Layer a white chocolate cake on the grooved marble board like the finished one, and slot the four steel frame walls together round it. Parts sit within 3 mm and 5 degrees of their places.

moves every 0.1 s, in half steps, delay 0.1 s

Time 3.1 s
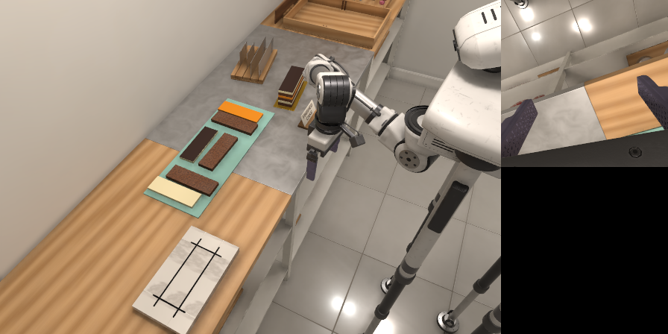C548 R540688424500600500441500419110e547672502

hold
R500496500
R500482500e500482500
R500466500e500464500
R500450500e500452500
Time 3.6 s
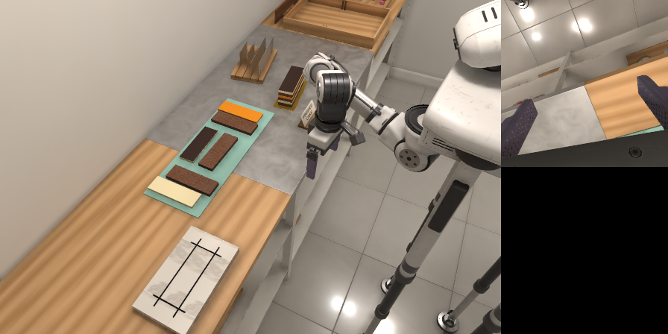C548 R540683424500600500441500419110e547668502

R500444500e501448498
R500446500e501450498
R500454500e500454500
R500456500e500456500
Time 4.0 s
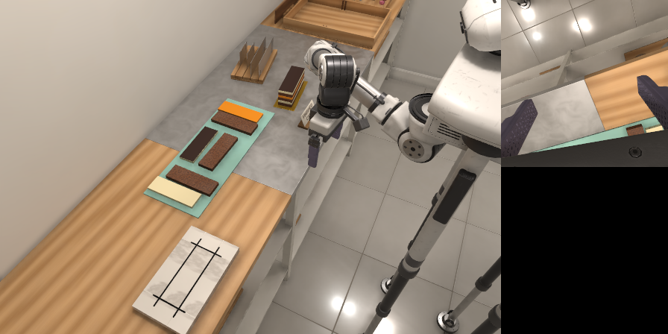C548 R540673424500600500441500419110e547658502

R500458500e500458500
R500462500e500462500
R500474500e498470504
hold
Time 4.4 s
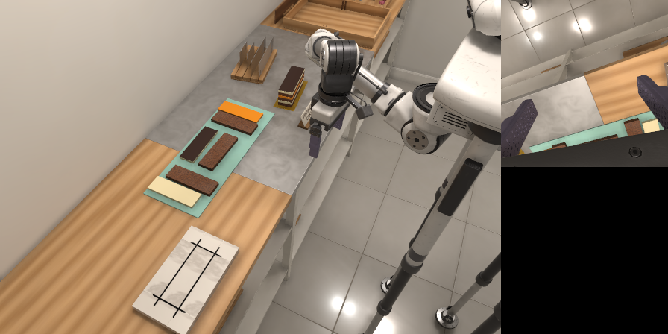C548 R540666424500600500441500419110e547651502

hold
hold
hold
hold
B502500501
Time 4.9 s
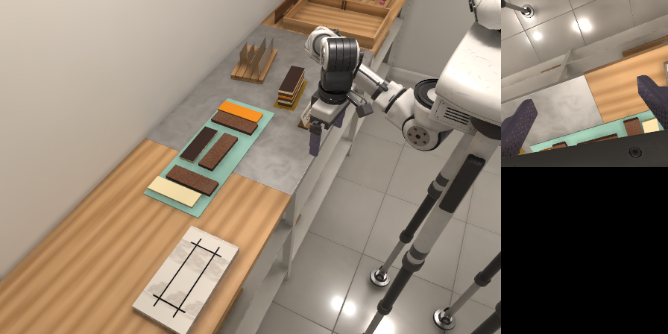C548 R540666424500600500441500419110e547650502

B510499503
B524499508
B539498512
B551498516
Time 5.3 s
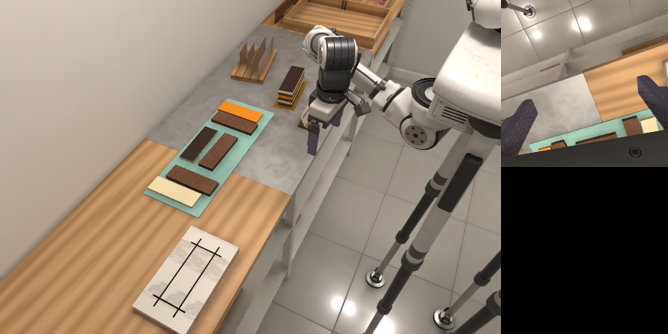C548 R533666426499600500443500418110e539650505

B559497519
B565497521
B566497522
B564497521
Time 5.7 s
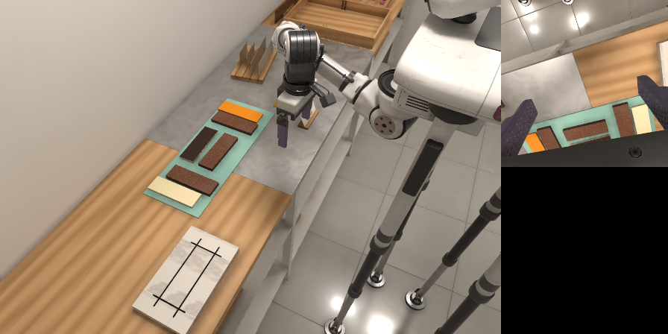C548 R515666434500600500447500415110e514650513

B558498519
B550498516
B538498512
B524498508
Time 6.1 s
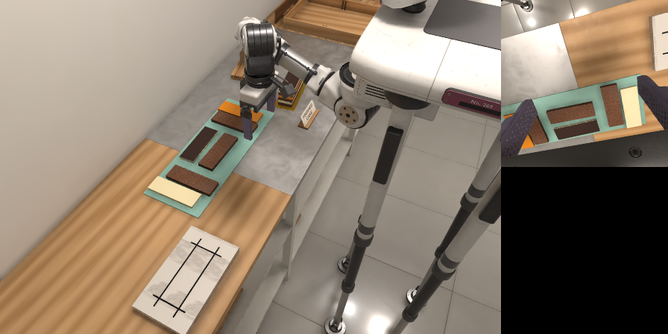C548 R496666440500600500452500413110e492650519

hold
hold
hold
hold
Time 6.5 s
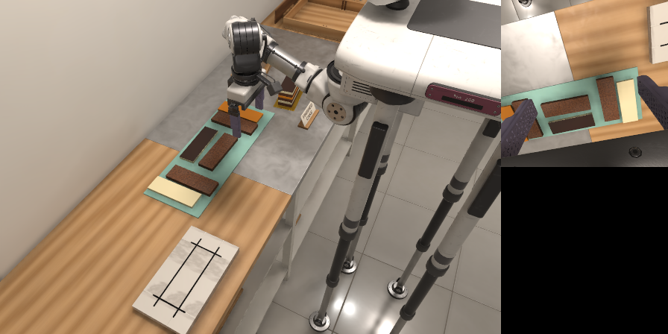C548 R493666441500600500452500412110e490650520

R497502501
hold
hold
hold
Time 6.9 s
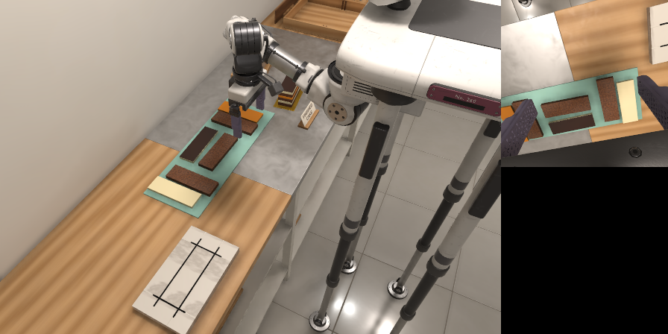C548 R493666441500600500452500412110e490650520

hold
R496508507500506500460e511496514
R492516516500516500460e525490531
R485530528500528500460e547480553
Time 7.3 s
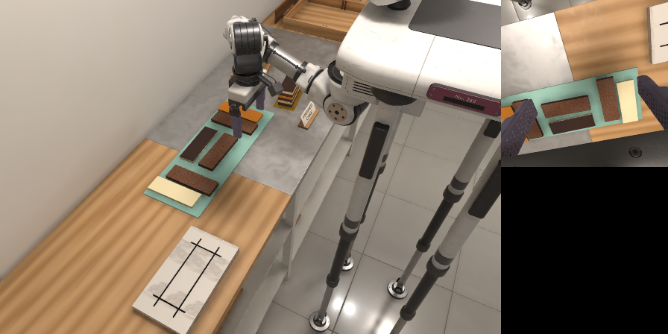C548 R492668442500600500448500414100e492649522

R480542539500538500464e566472565
R474554552500548500500e567488570
R470562559500554500500e557512565
R469566561500556500500e550524560
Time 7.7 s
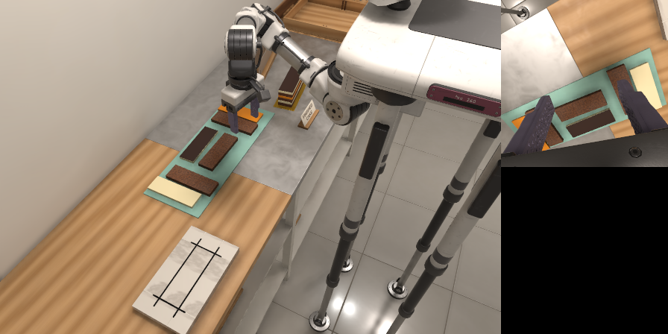C548 R488676450500600500428500431070e504647535

R469566561500556500500
R469564561500558500500
R469562561500558500500
R469564561500558500500
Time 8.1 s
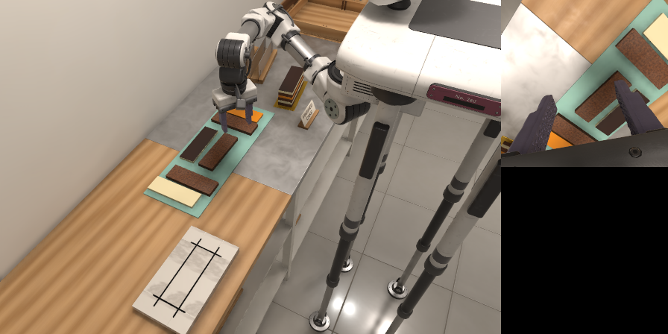C548 R481691464500600500405500470064e514652545

R468564562500556500500
R468564562500556500500
R469564561501556503500
R470566559502556501500
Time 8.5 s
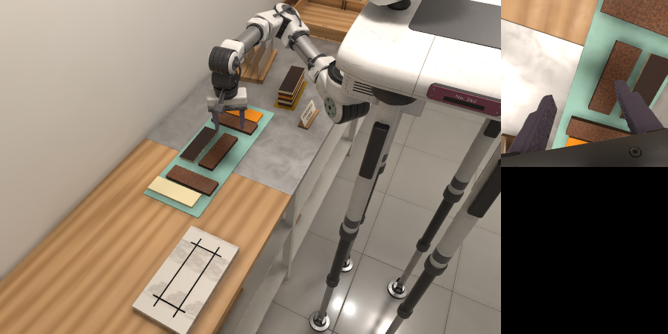C548 R476703475501600500400501505064e523657552

R472564555500552500500
R475560548500546500500
R482558540502536501500
R485558530502528501500
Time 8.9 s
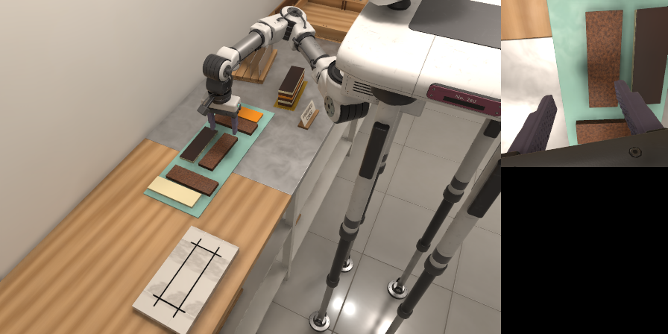C548 R470718487501600500409501541064e528662555

R489556521499520502500
R494548512499512502500
R497538505e499524502
R499522502
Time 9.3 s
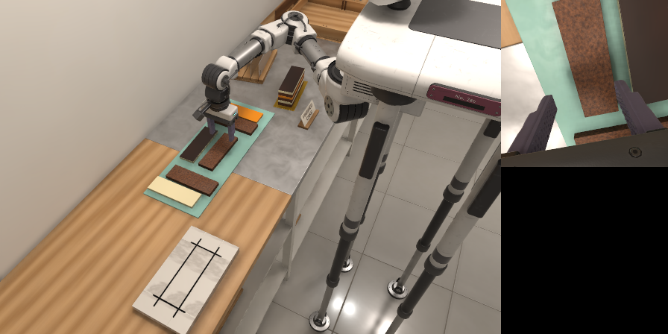C548 R469727490500600500413500550064e529667556

R500508500
hold
hold
hold
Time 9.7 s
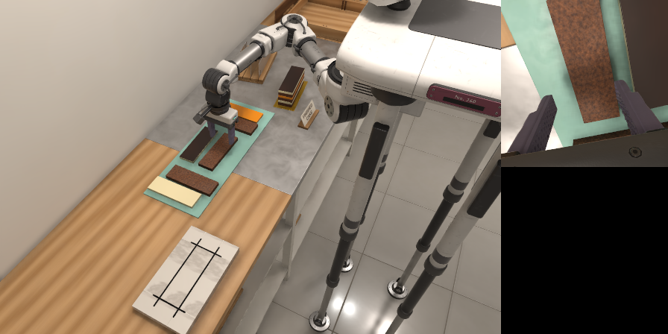C548 R469729490500600500413500550064e529668556

R502500501
R504500505
hold
hold
hold
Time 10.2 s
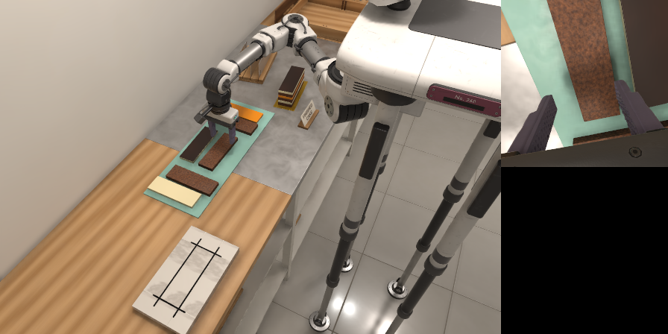C548 R469729490500600500413500550064e530668557

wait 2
R494512499
R487526498
R483532498501498498500
R485530499
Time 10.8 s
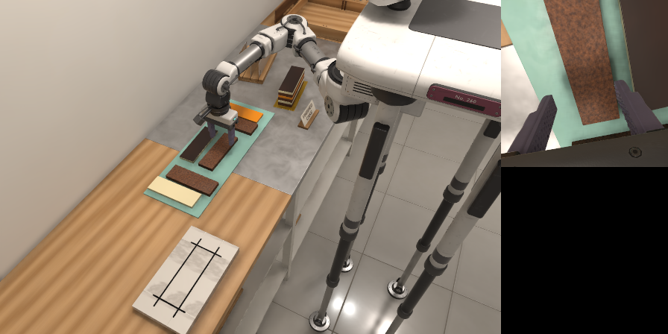C548 R467733490500600500413500549064e528669556

R489518499500498500500
hold
hold
hold
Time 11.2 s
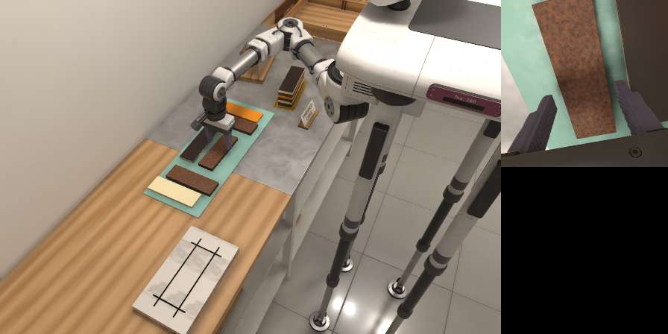C548 R466735490500600500413500549064e527671556

hold
R500502500
R499506497
R499510497
R499510497
R499510497
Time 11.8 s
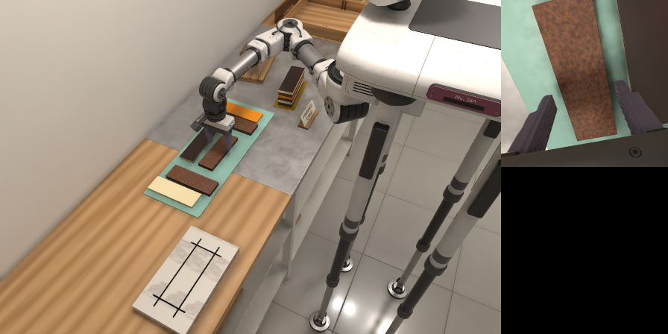C548 R466736490500600500413500549064e527671556

R497510496
R497512496
R497512496
R499510497
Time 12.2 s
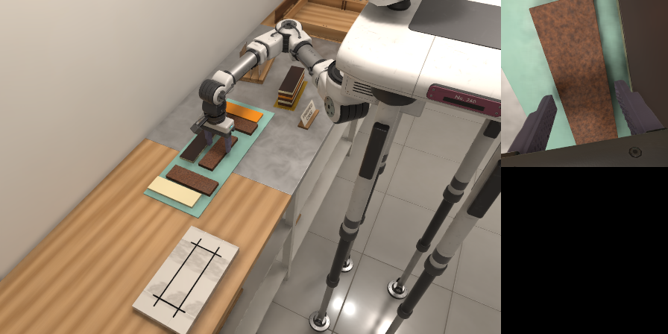C548 R465739489501600500413500549064e525672555

R499510497
R499510497
R497512496
R497510496500500500497
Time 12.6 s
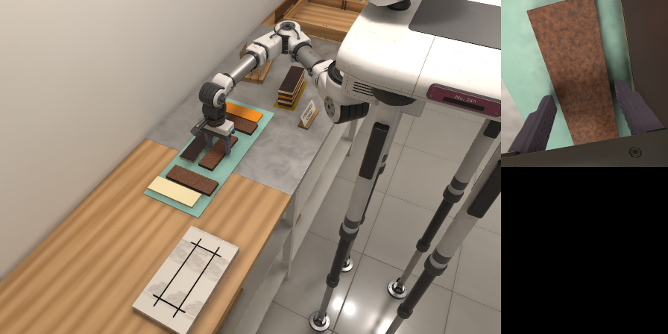C548 R465741489500600500413500549064e525673555

R499510497500500500496
R499508497
hold
hold
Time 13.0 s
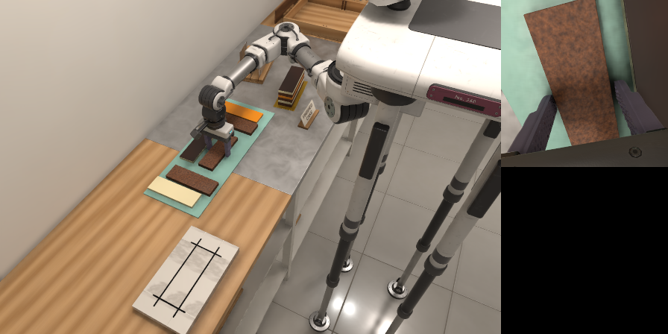C548 R465742488500600500413500549060e524674555

R500500500500500500497
hold
R500500500500500500497
hold
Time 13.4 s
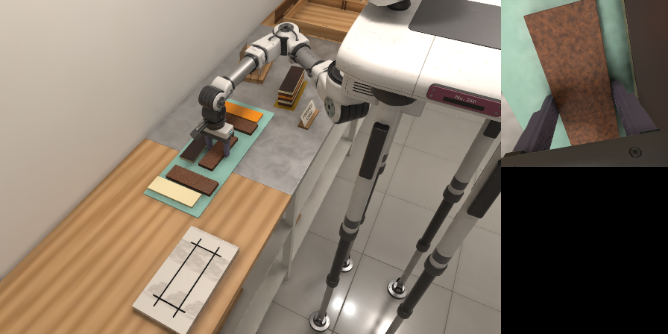C548 R465743488500600500413500549056e524674555

hold
R500500500500500500497
hold
hold
hold
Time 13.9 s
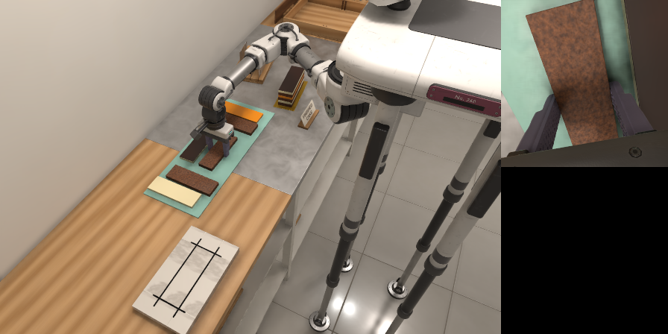C548 R465743488500600500413500549053e524674555

R500500500500500500497
R500500500500500500496
R500500500500500500509
R500500500500500500497
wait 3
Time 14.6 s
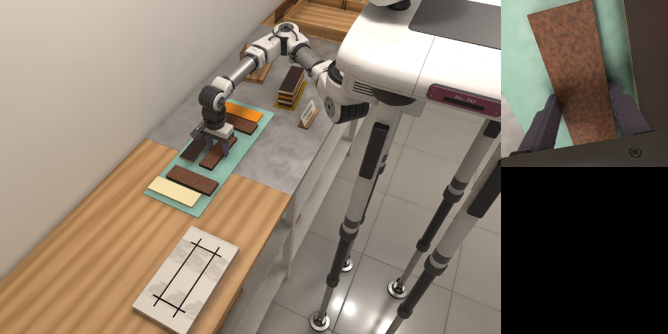C548 R465742488500600500413500549050e524674555

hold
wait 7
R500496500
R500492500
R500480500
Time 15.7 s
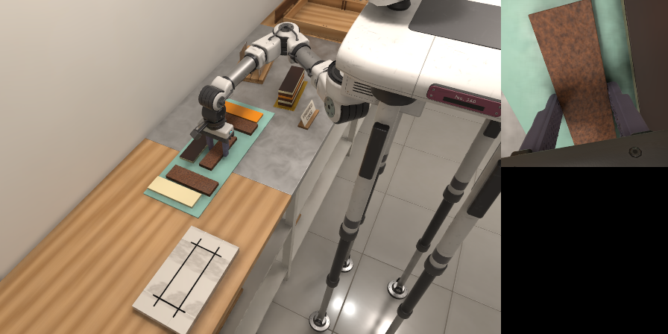C548 R465742488500600500413500549049e524674555

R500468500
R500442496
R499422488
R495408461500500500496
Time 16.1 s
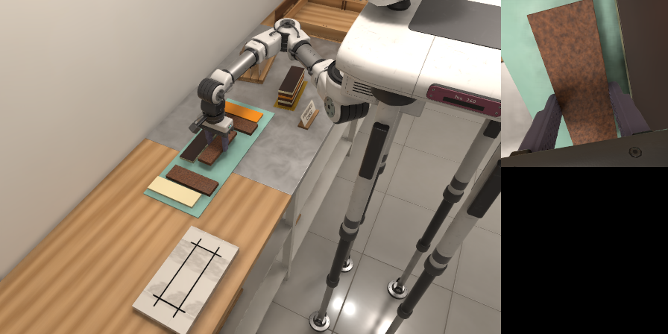C548 R465731487500600500413500549051e524668554

R492414428
R488440397500498500497e419470447
R483470379
R483492370500498500497
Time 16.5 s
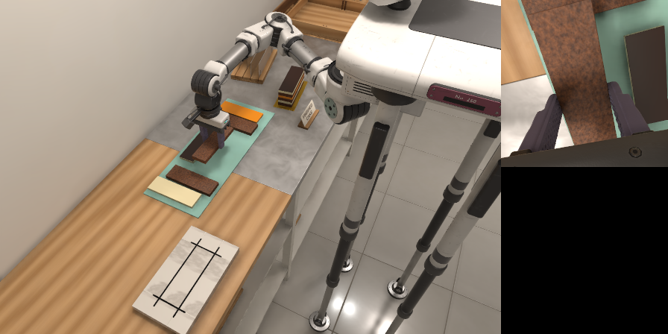C548 R462718465500600500412500548048e510661545

R484500368
R484500368
R484500368
R484500368
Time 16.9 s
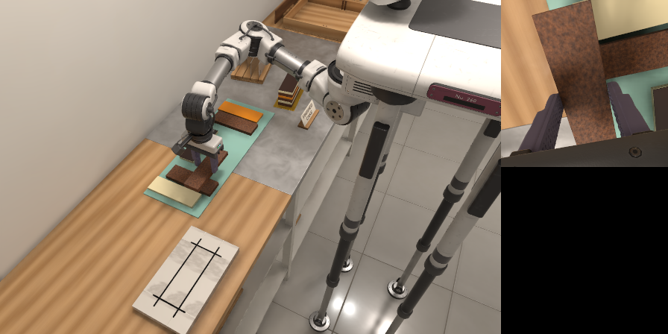C548 R458718439501600501412500548049e491659525

R482498367
R482498367497498501500
R484500368
R484500368500498500500
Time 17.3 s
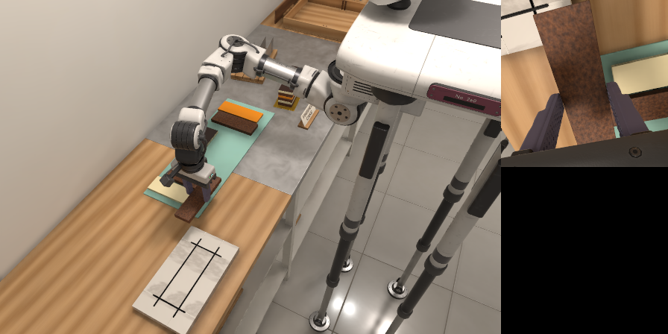C548 R455718415501600500412500547048e479658502

R483500370500498500500
R483498370
R484498373
R485500384
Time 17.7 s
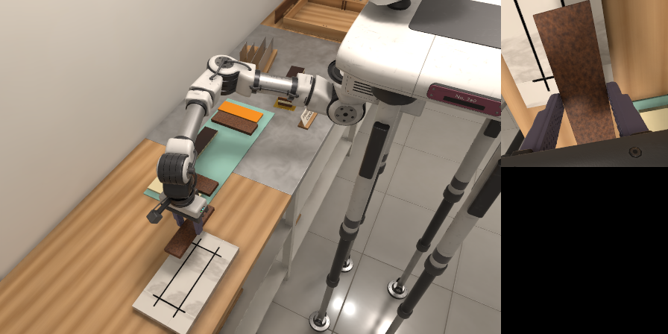C548 R452718389501600501411501546048e474659475

R486500401499498502500
R488500431
R492500458
R494500481
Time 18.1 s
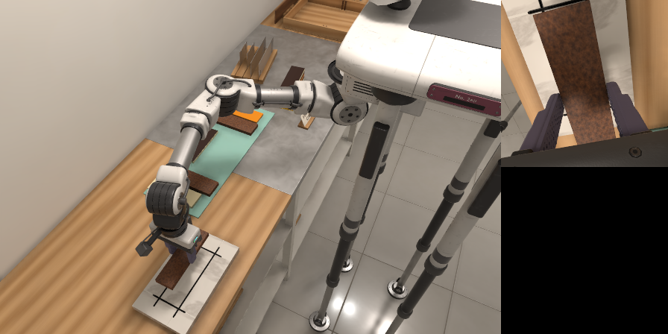C548 R450718373501600501411500546048e475661459

hold
hold
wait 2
R502516501
R503536499
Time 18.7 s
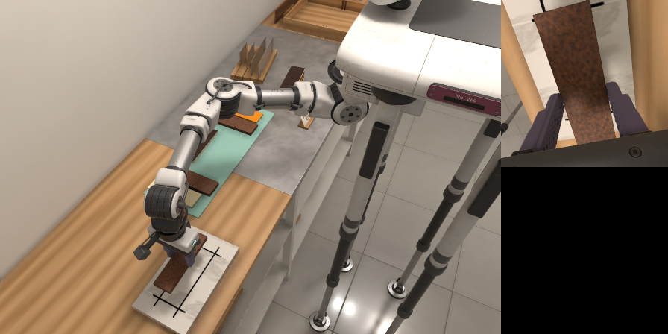C548 R449719372500600500411500546048e475661458

R504554500500502500500
R505562498
R504560500500502500500
R503552499500502500500
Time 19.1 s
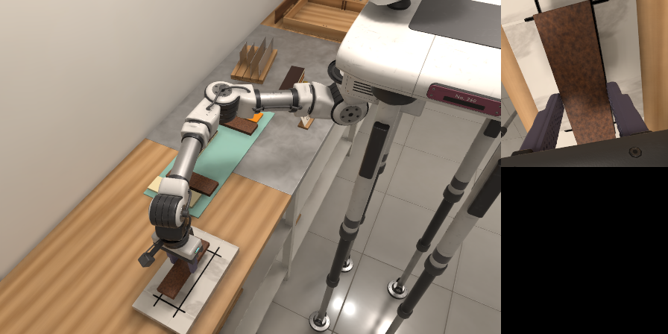C548 R450731372500600500411500547048e474667458

R503534499e497524496
R503520499
R501508498
hold
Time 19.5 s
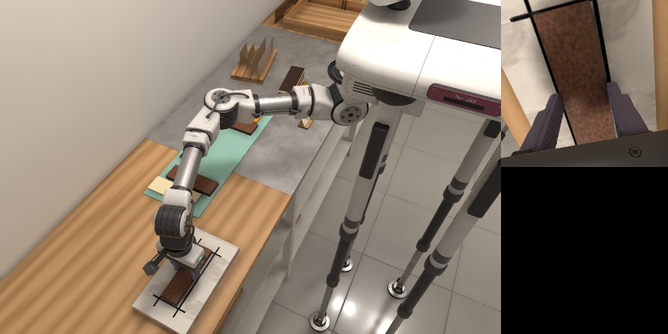C548 R451736372500600501412500547048e474670458

R500500500
hold
hold
R500500500500500500516
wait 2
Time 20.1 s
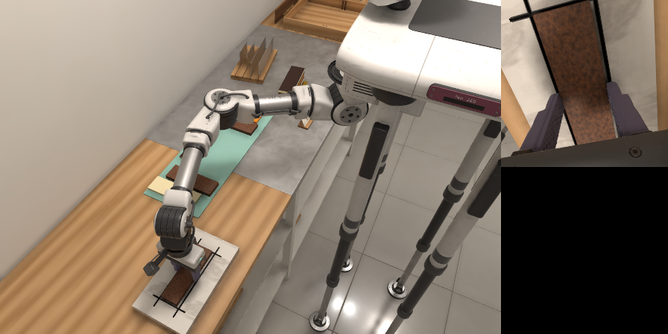C548 R451736372500600501412500547056e474670458

hold
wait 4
R500484500
R499466502
R495438513500508500500
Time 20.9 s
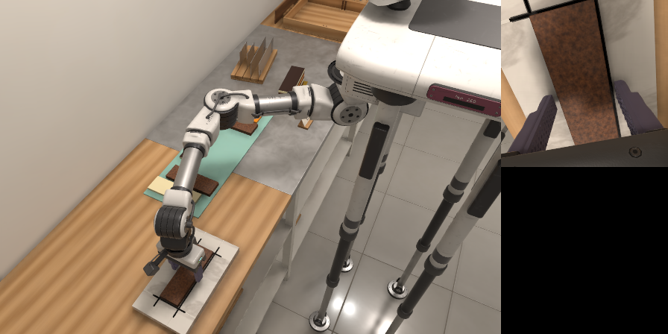C548 R451734372500600500412500547064e474669458

R494424529500518500500
R488430554500534500500
R482450579501548498500
R476474591501556498500
